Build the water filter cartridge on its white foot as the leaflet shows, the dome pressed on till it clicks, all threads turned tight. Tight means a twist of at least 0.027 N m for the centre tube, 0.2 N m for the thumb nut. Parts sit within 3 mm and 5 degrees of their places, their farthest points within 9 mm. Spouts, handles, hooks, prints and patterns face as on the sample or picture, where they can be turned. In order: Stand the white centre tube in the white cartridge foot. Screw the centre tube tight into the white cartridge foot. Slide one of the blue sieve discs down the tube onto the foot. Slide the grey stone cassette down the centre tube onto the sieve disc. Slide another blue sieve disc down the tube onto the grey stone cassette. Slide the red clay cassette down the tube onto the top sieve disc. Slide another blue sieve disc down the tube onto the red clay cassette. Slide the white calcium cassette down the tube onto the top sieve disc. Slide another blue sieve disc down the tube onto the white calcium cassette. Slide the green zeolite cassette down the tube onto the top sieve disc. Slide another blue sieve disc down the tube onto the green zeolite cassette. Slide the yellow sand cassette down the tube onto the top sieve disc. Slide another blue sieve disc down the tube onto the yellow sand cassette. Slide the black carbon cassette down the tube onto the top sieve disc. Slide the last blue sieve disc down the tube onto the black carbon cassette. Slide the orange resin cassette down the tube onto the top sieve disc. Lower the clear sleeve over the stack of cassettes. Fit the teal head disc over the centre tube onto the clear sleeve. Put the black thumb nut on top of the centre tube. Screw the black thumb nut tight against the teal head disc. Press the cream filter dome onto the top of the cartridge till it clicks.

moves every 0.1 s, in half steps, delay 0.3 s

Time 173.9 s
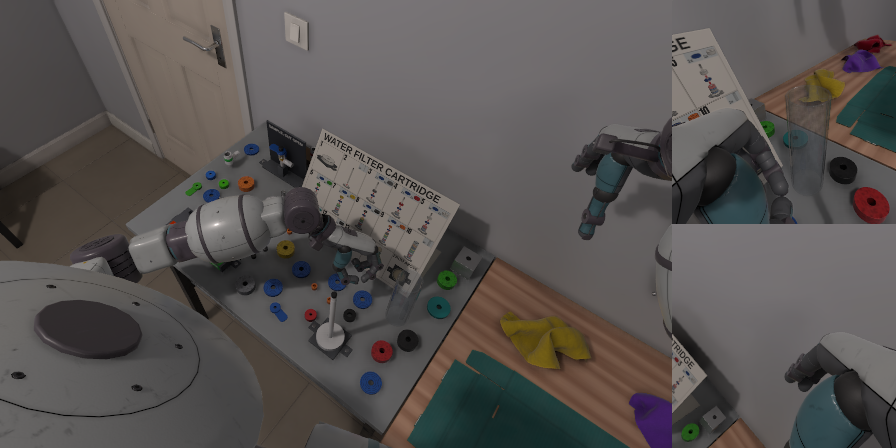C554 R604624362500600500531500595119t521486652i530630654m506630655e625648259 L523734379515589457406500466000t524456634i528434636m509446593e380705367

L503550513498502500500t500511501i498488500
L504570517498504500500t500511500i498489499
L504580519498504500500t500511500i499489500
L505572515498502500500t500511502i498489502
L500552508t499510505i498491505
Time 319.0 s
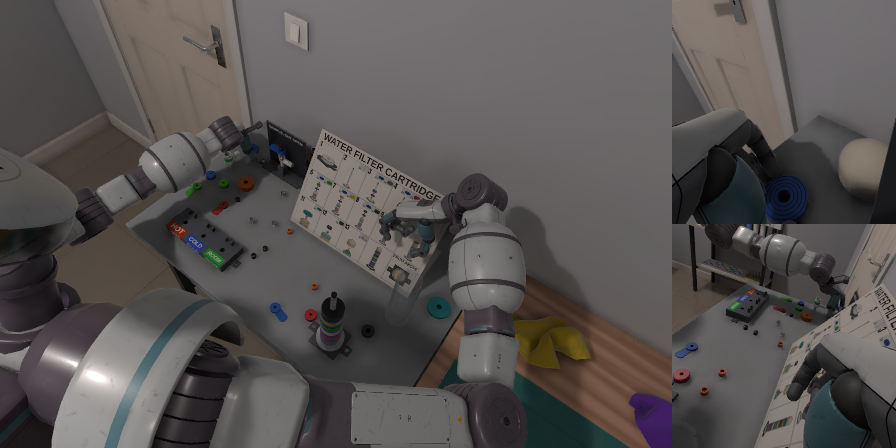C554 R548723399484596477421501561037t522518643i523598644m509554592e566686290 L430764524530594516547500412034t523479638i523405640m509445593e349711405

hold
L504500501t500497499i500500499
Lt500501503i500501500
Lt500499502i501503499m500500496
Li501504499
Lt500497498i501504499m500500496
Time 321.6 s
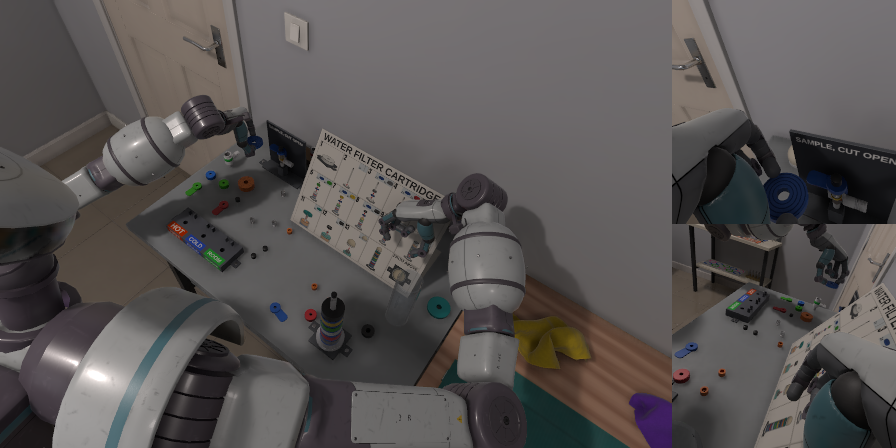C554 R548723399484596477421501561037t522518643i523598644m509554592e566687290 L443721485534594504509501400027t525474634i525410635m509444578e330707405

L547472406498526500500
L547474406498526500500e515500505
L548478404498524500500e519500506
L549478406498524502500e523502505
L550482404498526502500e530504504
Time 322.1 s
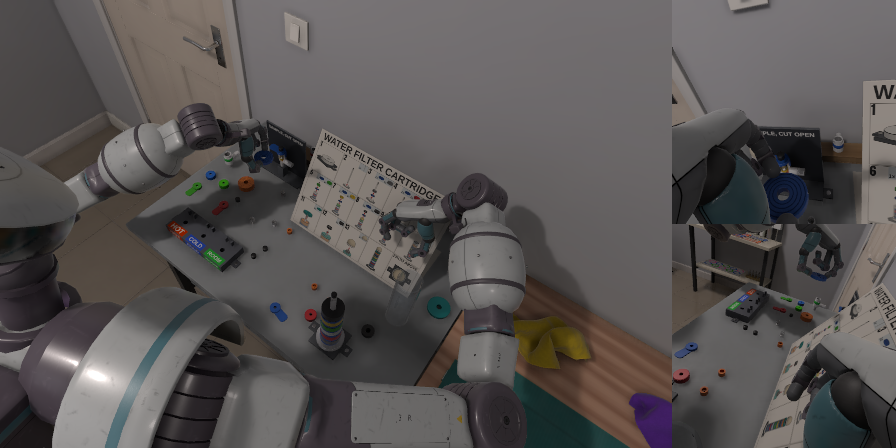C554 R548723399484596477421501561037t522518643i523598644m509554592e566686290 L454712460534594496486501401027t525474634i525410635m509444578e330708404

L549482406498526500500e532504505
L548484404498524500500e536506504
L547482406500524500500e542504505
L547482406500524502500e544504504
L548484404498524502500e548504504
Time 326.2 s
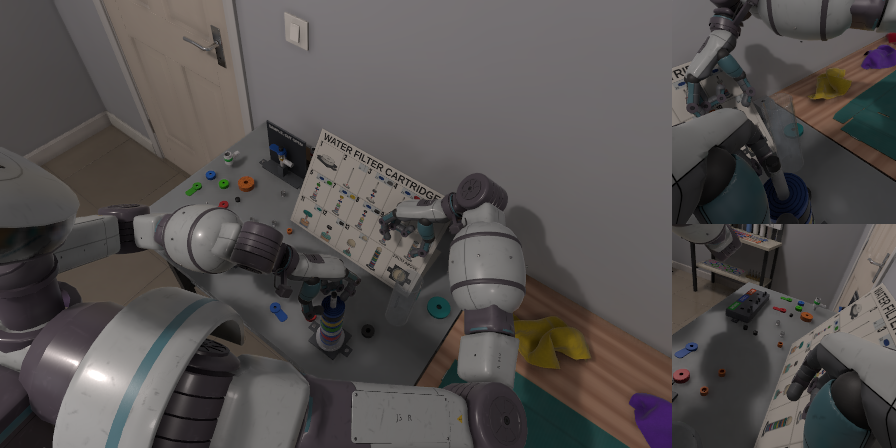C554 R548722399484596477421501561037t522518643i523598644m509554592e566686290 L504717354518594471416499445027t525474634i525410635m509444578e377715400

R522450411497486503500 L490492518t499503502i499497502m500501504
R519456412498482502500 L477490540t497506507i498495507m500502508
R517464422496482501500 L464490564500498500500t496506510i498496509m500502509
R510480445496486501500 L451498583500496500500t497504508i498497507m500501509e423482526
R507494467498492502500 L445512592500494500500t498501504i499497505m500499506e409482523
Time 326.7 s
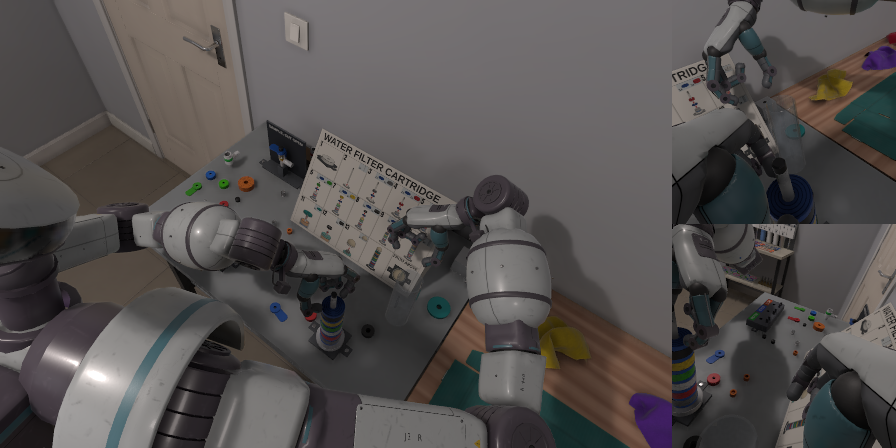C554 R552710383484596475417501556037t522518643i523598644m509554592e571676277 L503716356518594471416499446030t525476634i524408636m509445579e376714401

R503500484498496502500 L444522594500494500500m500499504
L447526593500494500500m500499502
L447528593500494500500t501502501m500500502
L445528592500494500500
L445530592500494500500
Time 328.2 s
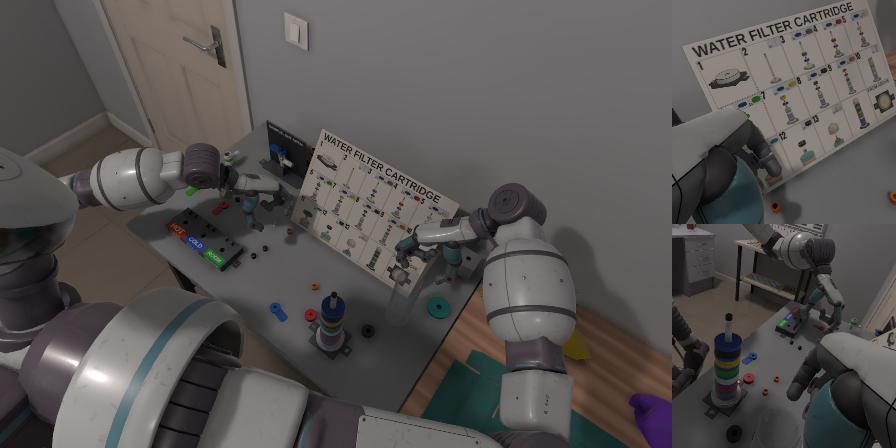C554 R555705369486595472412501547037t522518643i523598644m509554592e573667267 L462732426522594474424500435040t521484645i522401647m509446593e317701405

L445526592500494500500
L443526592500492500500
L445526592502494500500
L445526592502494500500
L445528590502494500500
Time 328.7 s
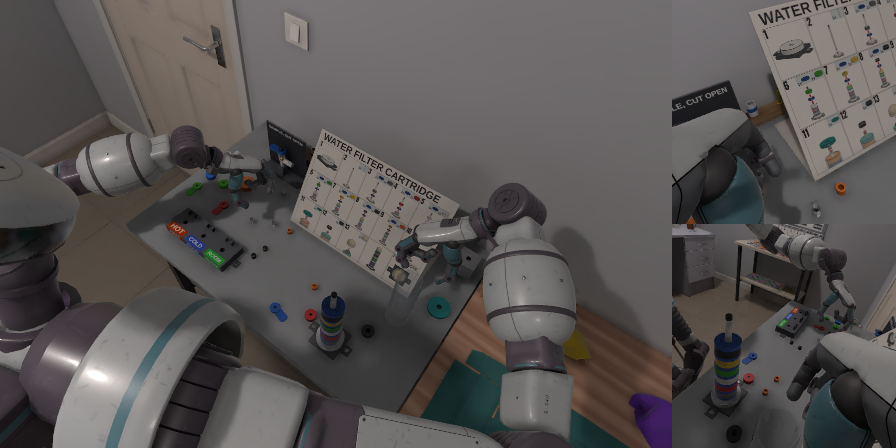C554 R555705369486595472412501547037t522518643i523598644m509554592e573667267 L447739450524594475428500431040t521484645i522401647m509446593e309696404

L452532580502494500500
L459534567e501494504
L474530543500496500500
L487522524
L496514507
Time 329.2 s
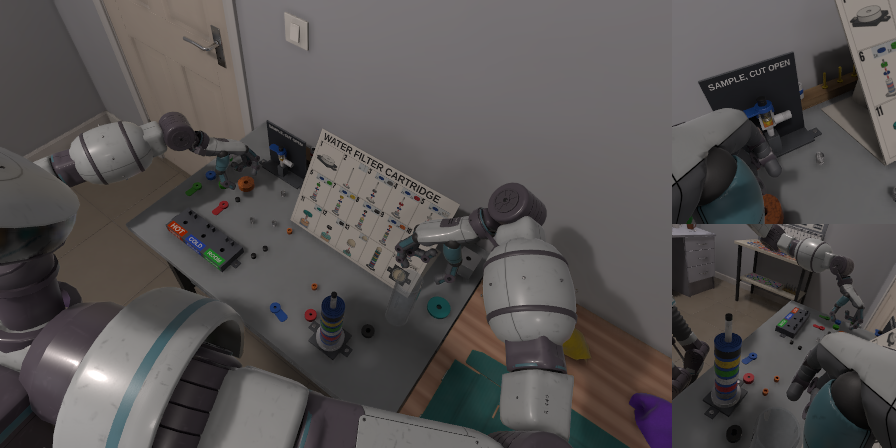C554 R555705370486595472412501547037t522518643i523598644m509554592e573667267 L433746474525594476432500427040t521484645i522401647m509446593e306695404

hold
hold
hold
L507504508
L515508514
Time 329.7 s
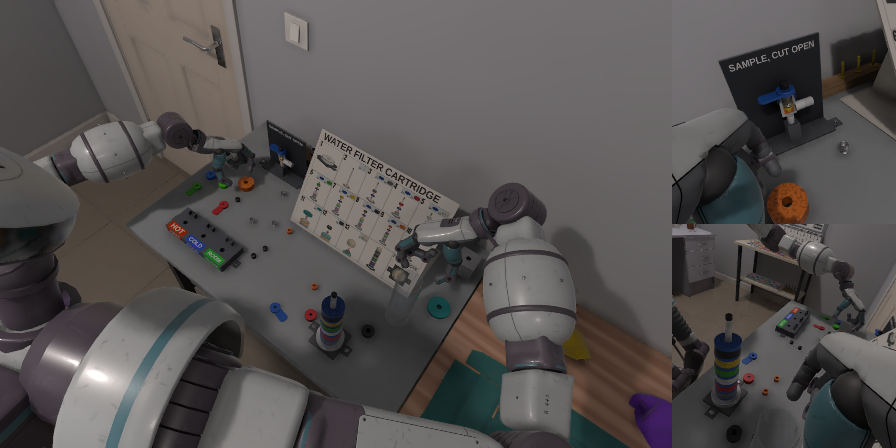C554 R555705369486595472412501547037t522518643i523598644m509554592e573667267 L429751480525594477433500426040t521484645i522401647m509446593e307695404

L515524514
L510540510
L503544505
L502532502
L500522500
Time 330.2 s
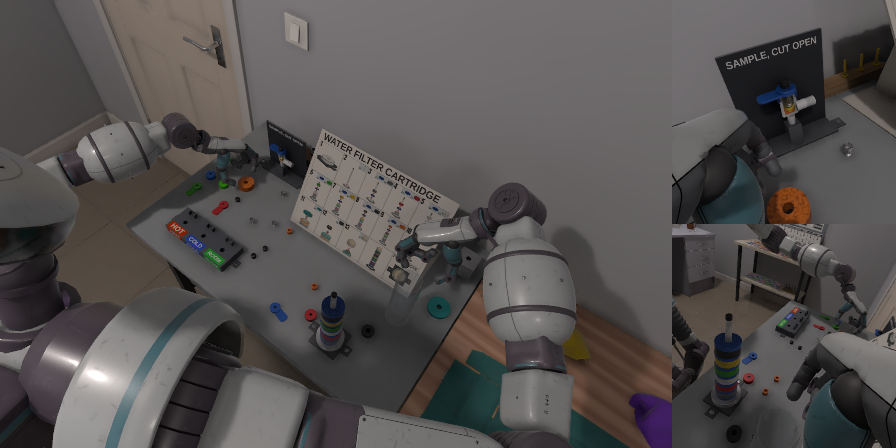C554 R555705369486595472412501547037t522518643i523598644m509554592e573667267 L432755483525594477433500426040t521484645i522401647m509446593e310696405

L500516498
hold
hold
hold
L500508498t501498497i500502497
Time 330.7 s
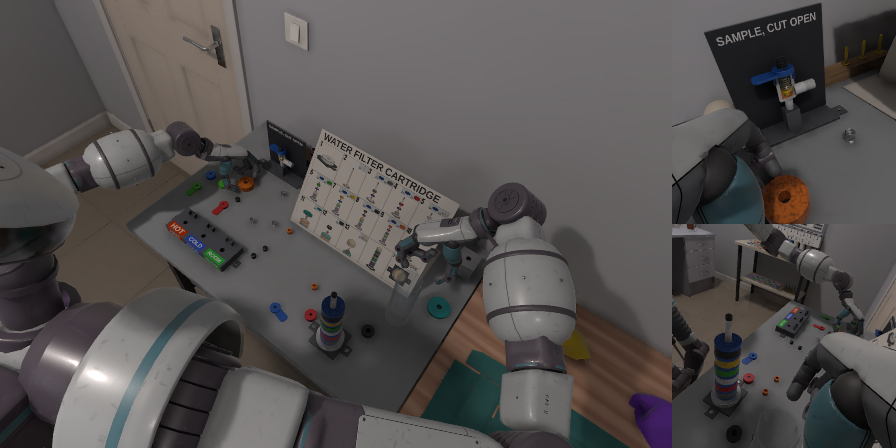C554 R555705369486595472412501547037t522518643i523598644m509554592e573667267 L432762483525594477433500426040t521484645i522401647m509446593e313699404

L503514497t503495491i502505492
L503516497t502495492i502504492
L504514499t502495492i502504492
L502508500t501495495i501504495
Li501505497
Lt499500503i500501501
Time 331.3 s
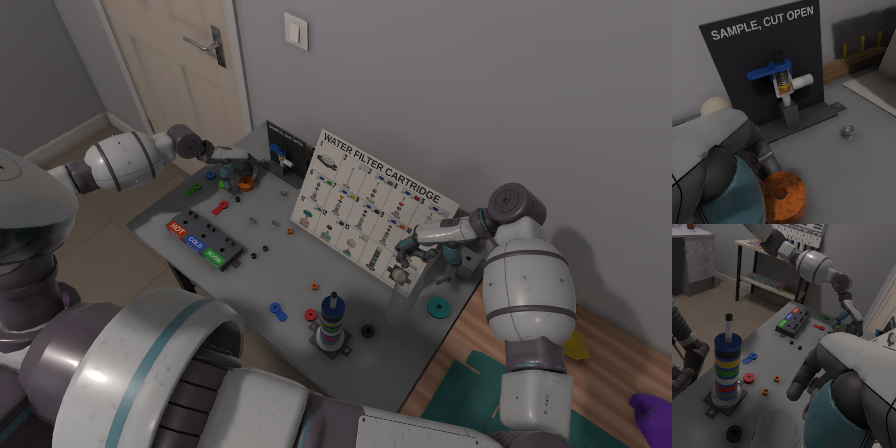C554 R555705369486595472412501547037t522518643i523598644m509554592e573667267 L432764482525594477433500426033t524479638i524405640m509446593e314700404

Lt499499503i500503501m500500497
Lt499498502i500504500m500500496
Lt500496499i500505498
L500496498m500500496
L503488495m500500496
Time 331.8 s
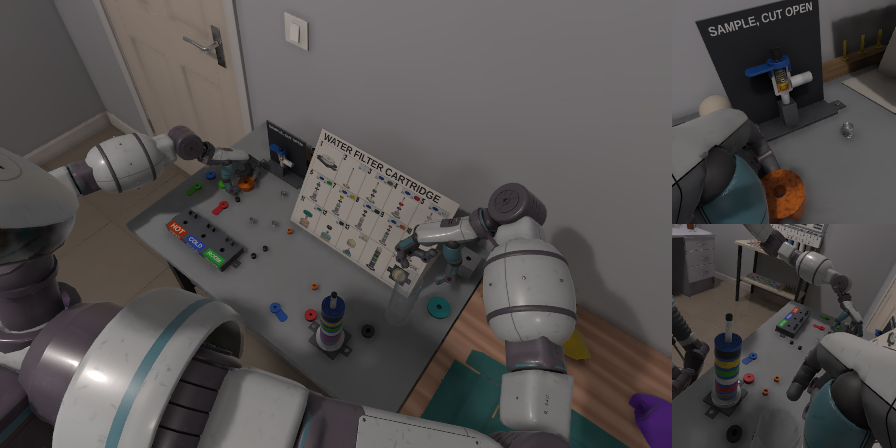C554 R555705369486595472412501547037t522518643i523598644m509554592e573667267 L433765482525594477433500426030t524477636i524407637m509446592e314700404

L509474486502502500500m500500496
L515462470502504500500i500503499m500500496
L528454449500506500500m500500496e485486503
L538452430498508500500
L544452420498510500500m500500496
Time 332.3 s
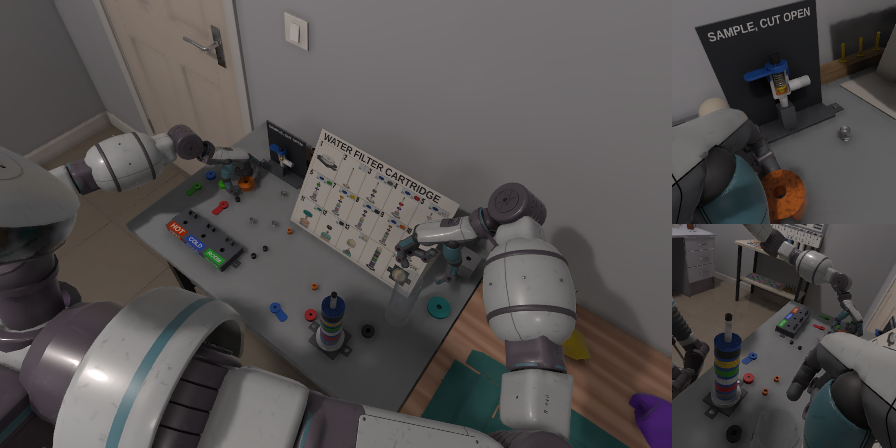C554 R555705370486595472412501547037t522518643i523598644m509554592e573667267 L433762481525594477433500426029t524477636i524408636m509446585e313700404

L545456416500512500500
L546458414498512500500
L546458412498512500500t500496499m500499499
L546458412498512500500
L548458414498512500500
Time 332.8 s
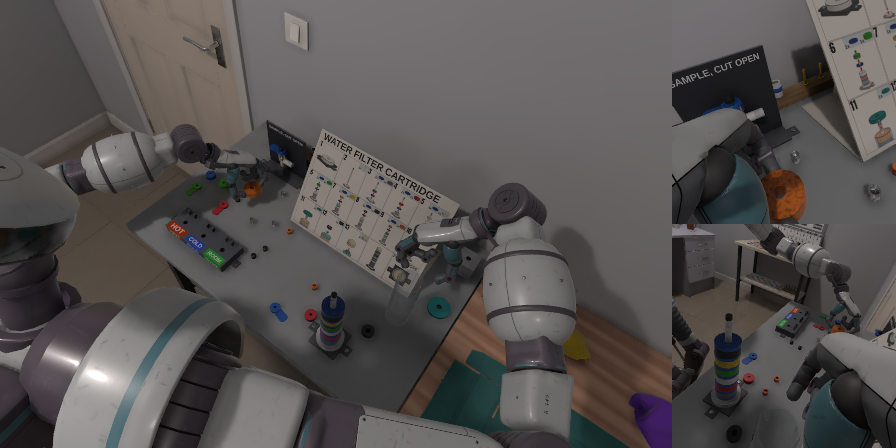C554 R555705369486595472412501547037t522518643i523598644m509554592e573667267 L443750463523594476427500431029t524477636i524408636m509446580e310698404

L548458414498512500500e520498511
L548456414498512500500e524496513
L547454416498514500500
L547456416498514500500
L549454415500512500500
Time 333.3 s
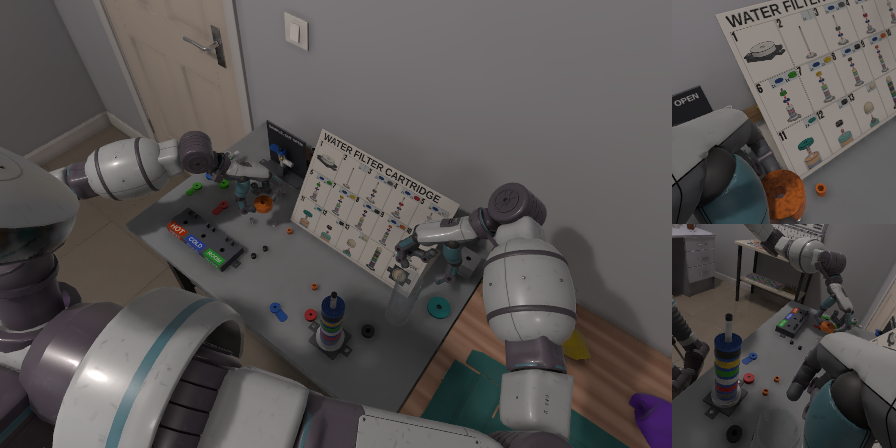C554 R555705369486595472412501547037t522518643i523598644m509554592e573667267 L455739440521594473421500439030t524476636i524408636m509445579e314699405

L549454415500512500500
L549454415498514500500
L549454417498514500500
L549454419500512500500
L549454417500512500500e563496520
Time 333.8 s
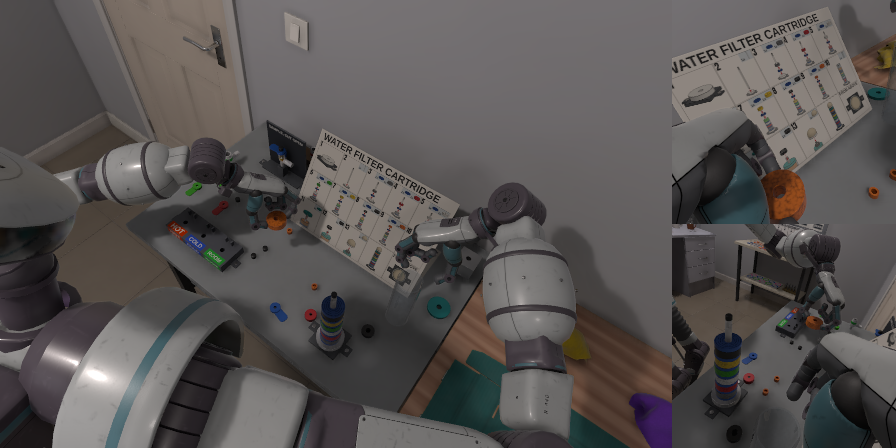C554 R555705369486595472412501547037t522518643i523598644m509554592e573667267 L468727417518594471414500449030t524476636i524408636m509445579e323700408

L549454415500512500500e569494519
L549454417500512500500e574494518
L549454417500514500500
L551454419500512500500
L551454417500512500500
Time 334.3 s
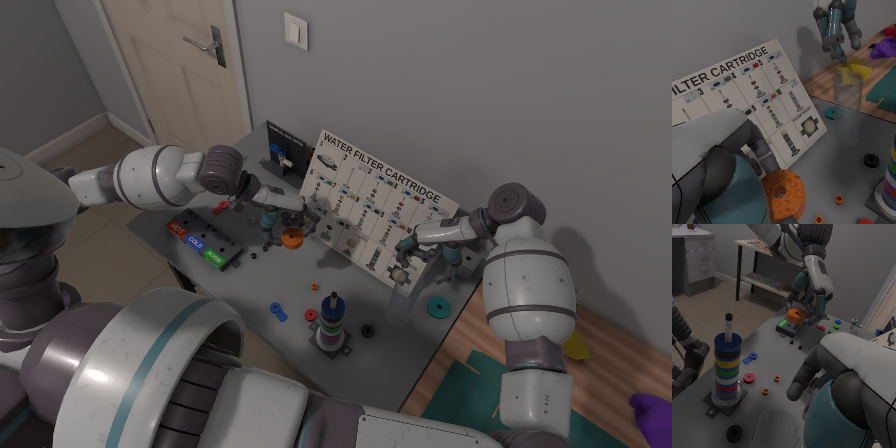C554 R555705369487595472412501547037t522518643i523598644m509554592e573667267 L480715395514594469409500459030t524476636i524408636m509445579e340700413

L551454415498512500500
L551456415498512500500
L551458417500512500500
L545470424500510500500
L539482433500508500500
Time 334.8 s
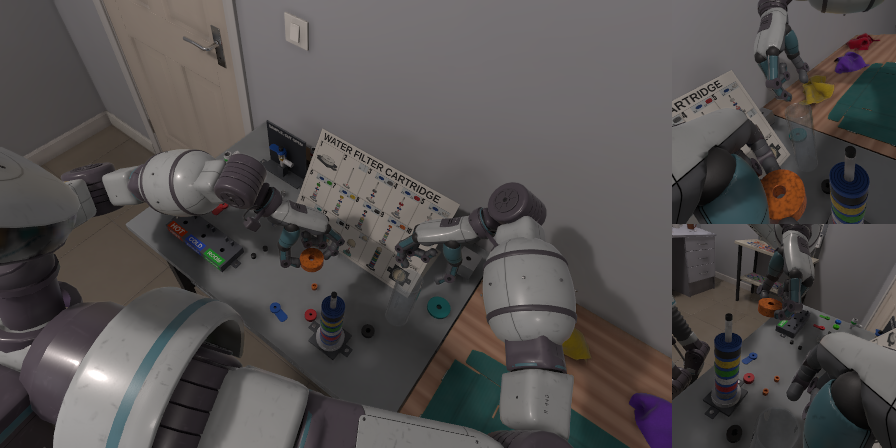C554 R555705370487595472412501547037t522518643i523598644m509554592e573667268 L494703372510594468405500469030t524476636i524408636m509445579e362698416

L526500457500506500500
L513510478
L504512493
L500504500498500498500
L500500502
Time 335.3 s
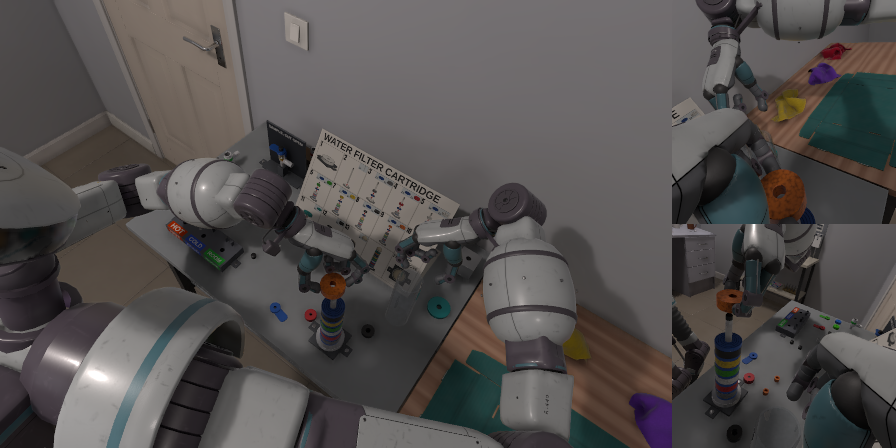C554 R555705369486595472412501547037t522518643i523598644m509554592e573667267 L505697354507594468403500477030t524476636i524408636m509445579e382696414

hold
hold
L500504500500500502500
L500508502501500504500
L500514502501500504500
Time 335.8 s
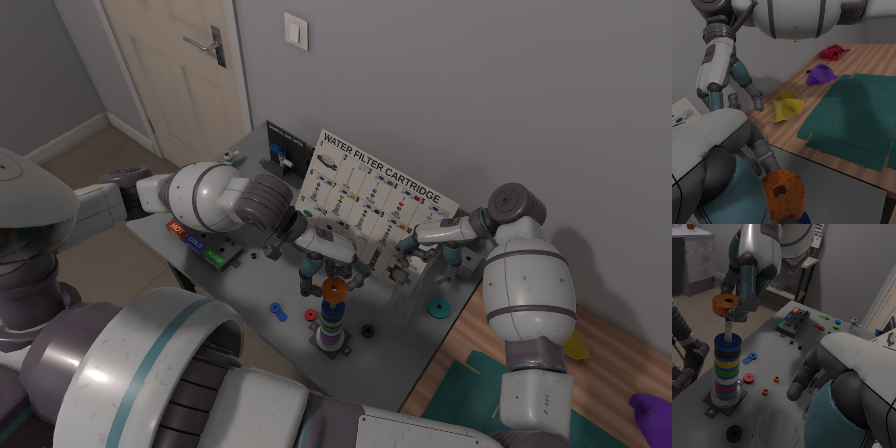C554 R555705369486595472412501547037t522518643i523598644m509554592e573667267 L505698353508594467403500478030t524476636i524408636m509445579e382697413

L500518500e496500501
L500524500
L500526500
L500536500
L500544500
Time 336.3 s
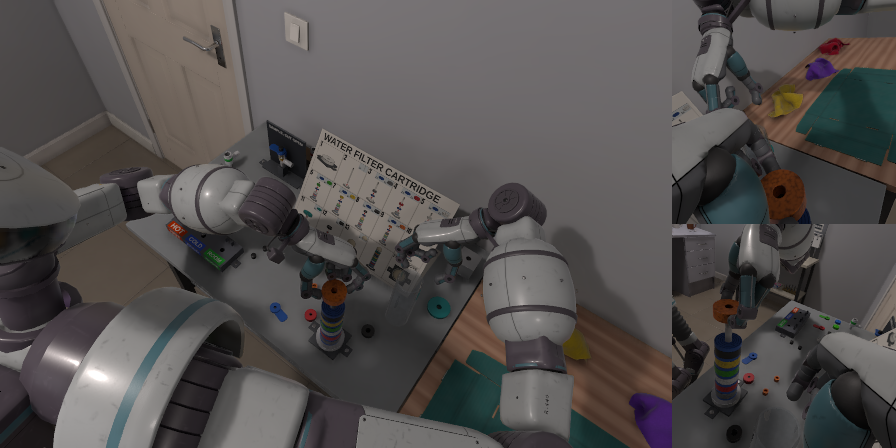C554 R555705369486595472412501547037t522518643i523598644m509554592e573667267 L505701353506594467403498478030t524476636i524408636m509445579e382697413

L500544500
L500536502
L500528500
L500518500
L500508500
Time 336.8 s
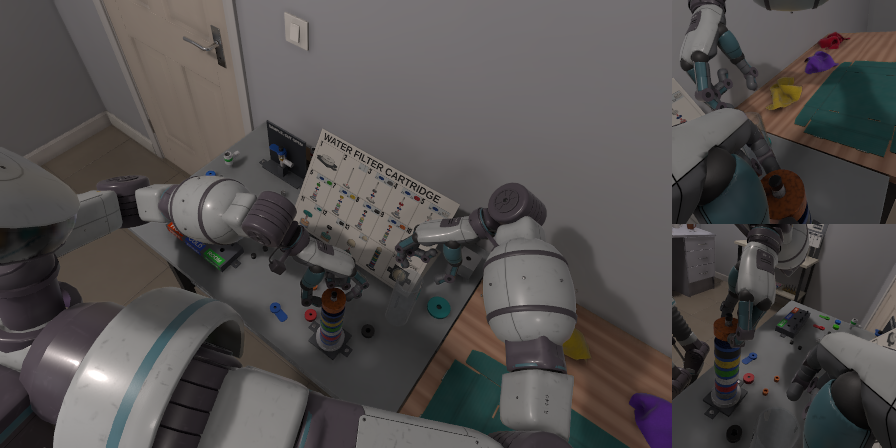C554 R555705369486595472412501547037t522518643i523598644m509554592e573667267 L505712354506594467403498478030t524476636i524408636m509445579e379702411

hold
L500500500
hold
Rt499498503i499502503 Li500502500
R498498502t499495508i499505509 Lt500499500i500501500
R498498502500502500500t499493510i499504509 L500498500t500500501i500500501
R500500500500500500500t501495507i500503506 L500496500t500501502i500500502
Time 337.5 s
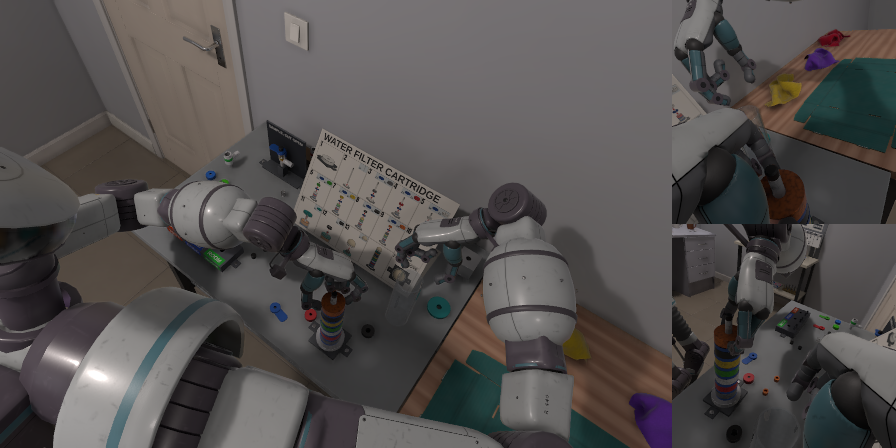C554 R555705369486595472412501547038t522518643i522599645m509554592e573667267 L505715354506594467403498478030t524476636i524408636m509445579e377704410

R504504499t500497503i500503502 L500494502t498501502i500499502
Rt502498501 L496494509t499501503i499499503
Rt502498500 L491496523500498500500t499503506i499497506
Rt499499500 L478500544500496500500t499502504
L465506564500492500500i499498503m500501504
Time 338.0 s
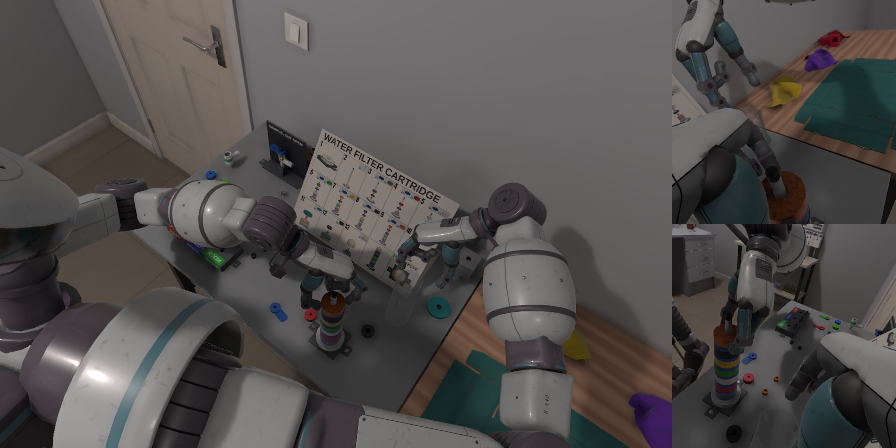C554 R555705370486595472412501547048t522511653i521605654m509554592e573667268 L505714354506594467403498478032t523478638i524406638m509445579e377704410

L454514580498488500500t499501501m500502508
L446522588498486498500t500502500i499499500m500502509e408496508
L443524592500486498500t501502500i500499500m500500508e405492506
L443522592500486500500m500499506
L445518592500484500500m500499504
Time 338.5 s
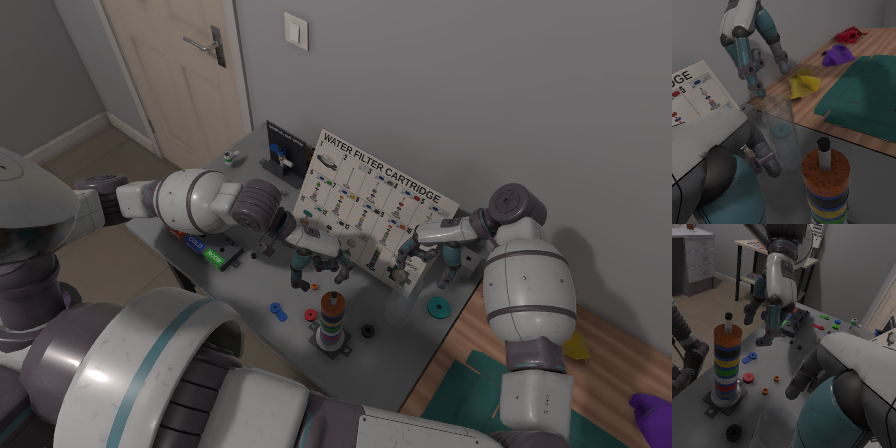C554 R555705370486595472412501547050t521509653i521606654m509554592e573667267 L497716369508594467404498471035t521481643i523403644m509446584e366703412

R500502500 L447516591502484500500m500499503
L451512585502486500500
L457512573500488500500
L470508553500492500500
L483506531502496500500
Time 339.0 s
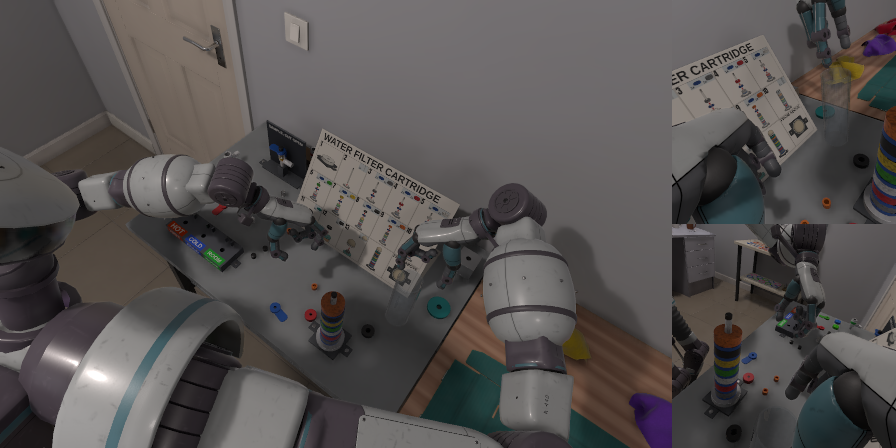C554 R555705370486595472412501547050t521510653i521606654m509554592e573667267 L482720393514594469409499458038t523482643i523402644m509446592e342701412

L493502515502498500500
hold
hold
hold
R490504506
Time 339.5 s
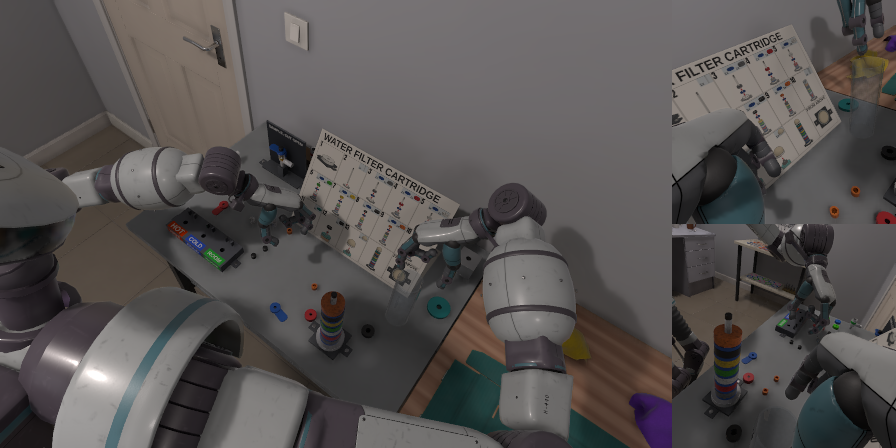C554 R555705370486595472412501547050t521510653i521606654m509554592e573667268 L477722404515594470412500453038t523482643i523402644m509445593e333700411

R481510510
R483526511
R490542506
R496544501
R500536500
R500524500
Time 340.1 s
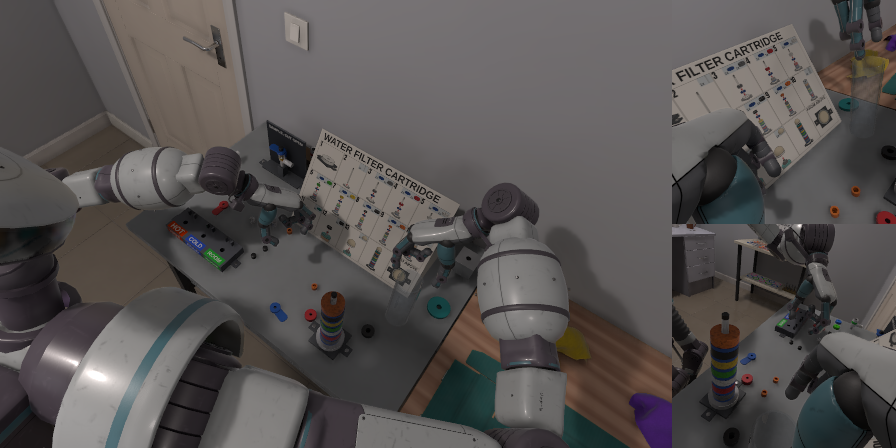C554 R552708371487595472411501547050t521510653i521606654m509554592e572670269 L477722404515594470412500453038t523482643i523402644m509445593e333700411

R498516500
hold
hold
hold
hold
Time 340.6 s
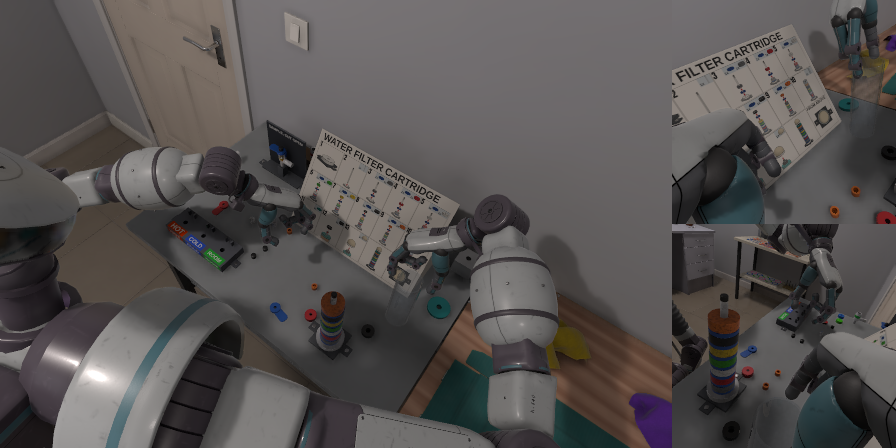C554 R552716371486595472412501547050t521510653i521606654m509554592e571673269 L477722404515594471412500453038t523482643i523402644m509445593e333700411

R498514498t500503499i500496497e501496496
R497526493t500505496i500495495
R497524493t500505494i500494492
R499516496t501504493i501495492
Ri502496492
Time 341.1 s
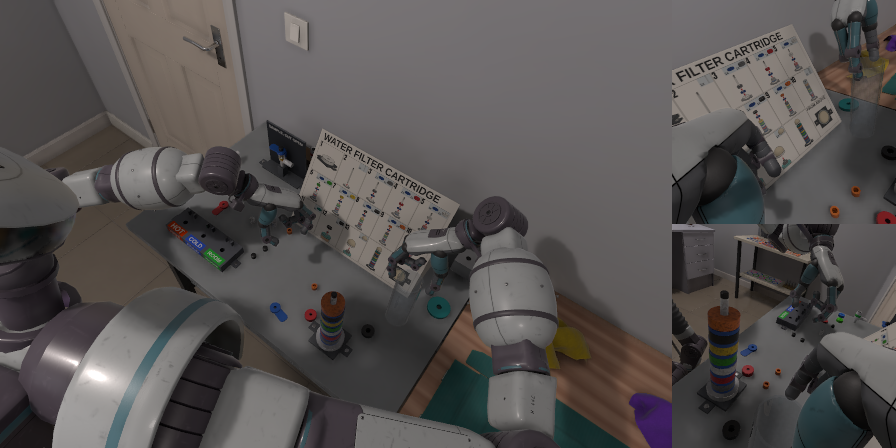C554 R552718371487595472412501547047t521511653i521603653m509554592e571673268 L477722404515594470412500453038t523482643i523402644m509445593e333700411

Rt501503494i502496492
Rt500503497i500499500
Rt500505499i500497503m500500499
R498494500t500507500i500495503m500500496
R498486500t500508500i500492500
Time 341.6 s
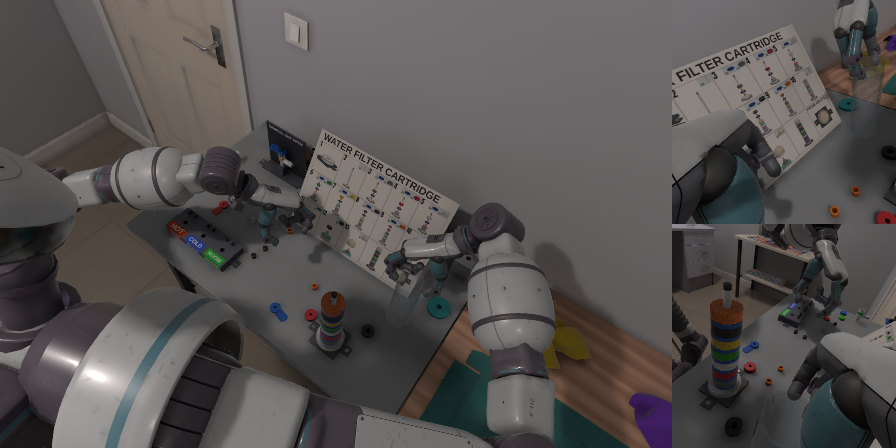C554 R551721370486595472412501547039t523517644i523597641m509554592e571673267 L477722404515594470412500453038t523482643i523402644m509445593e333700411

R494468499t501508499i501492499m500500496
R490448498500498500500m500500496
R479424493m500500496
R466408488498496502500t500507499m500500496
R456400486498496502500
